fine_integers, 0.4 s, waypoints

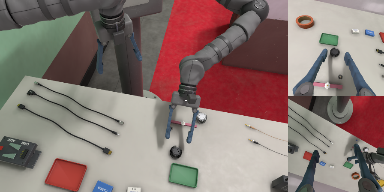R 399 -115 294, 0 0 -100, -10 100 0, 124. L 622 27 74, 63 -39 -67, -52 -85 1, 62. Camera 913 -186 820, -55 16 -82, 31 95 -2
39878,-11522,29410,1515,-31378,-10,12400,62165,2707,7412,25812,-7266,11387,6215

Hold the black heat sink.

39179,-11081,27210,-3511,-31213,4,4461,65396,1012,3012,25721,-7420,11473,6215
